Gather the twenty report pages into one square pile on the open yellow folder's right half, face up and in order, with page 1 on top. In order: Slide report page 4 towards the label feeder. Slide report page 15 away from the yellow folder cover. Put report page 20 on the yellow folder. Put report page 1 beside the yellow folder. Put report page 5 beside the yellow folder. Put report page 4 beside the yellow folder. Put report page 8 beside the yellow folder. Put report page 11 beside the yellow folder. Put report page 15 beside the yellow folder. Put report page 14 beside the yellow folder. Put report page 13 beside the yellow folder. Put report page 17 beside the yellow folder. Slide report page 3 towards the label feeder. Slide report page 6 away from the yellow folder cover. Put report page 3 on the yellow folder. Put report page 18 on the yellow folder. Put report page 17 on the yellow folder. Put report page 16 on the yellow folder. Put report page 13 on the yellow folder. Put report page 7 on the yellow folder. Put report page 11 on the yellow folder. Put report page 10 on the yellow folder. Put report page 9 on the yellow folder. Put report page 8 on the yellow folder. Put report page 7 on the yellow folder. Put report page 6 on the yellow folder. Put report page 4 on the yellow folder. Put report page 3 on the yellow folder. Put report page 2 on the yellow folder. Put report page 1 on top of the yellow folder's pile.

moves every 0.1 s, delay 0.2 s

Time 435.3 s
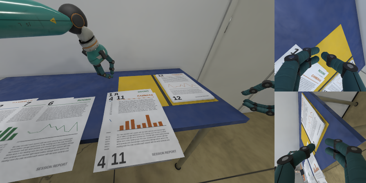C535 R599555315443552564535586461022t500480645i512519646m488519647e641477221 L462550362522590538546456577003t500511645i512490647m488491647e407496282 E500535

R477510454503500503500 L450497480500497499500
R478508453503500503500 L450497479501497500500
R478507452503500503500 L449497479501496500500
R477508454503499503500e492512460 L449497480501496499500
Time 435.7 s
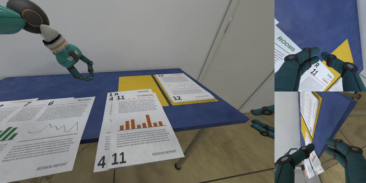C535 R589558294441547566531588466024t500479645i512520646m488520647e642481204 L440549353521589541541454579003t500511645i512490647m488491647e388494269 E500535

R475510458502499503500 L450497480501497499500
R469512467502500503500 L450497481501497499500
R463516478503500503500 L451498480501497499500
R457518487503499503500 L450497481501497499500
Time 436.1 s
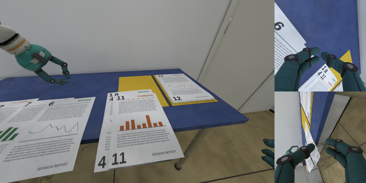C535 R578562275439541568528591469024t500479645i512520646m488520647e638487186 L417548344519588544537452580003t500511645i512490647m488491647e374489254 E500535

R454519493503499503500 L450497481501497500500
R453519496503500503500 L450497480501496500500
R453519497503500503500 L454497481501496499500
R455516503 L471498489
